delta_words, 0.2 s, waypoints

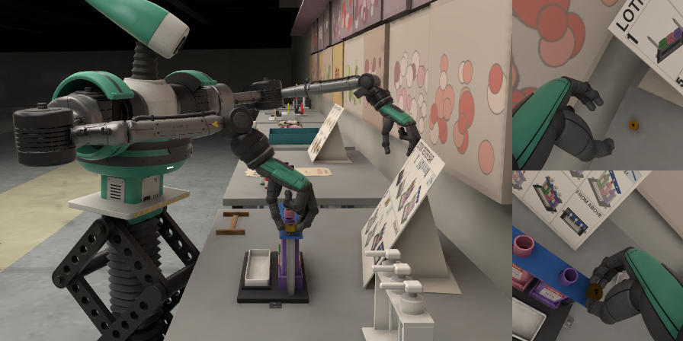R 62 293 1065, -1 100 0, 100 1 0, 20, tips 15 30 124, 23 64 125, 6 65 125, -10 43 56, -22 42 51. L 409 234 1626, 0 100 0, -80 0 60, 52, tips 15 -13 124, 24 -80 125, 7 -81 125, -10 -40 66, -22 -39 60. Base. Camera 1297, 0 17 98, 100 1 0

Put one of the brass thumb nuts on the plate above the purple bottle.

R right 1 down 1 near 1 cw 29 close 15t501510497i499495499m500494498r500500500l500500500 L right 0 open 1t500500500m500500500r500500500l500500500 B500500500
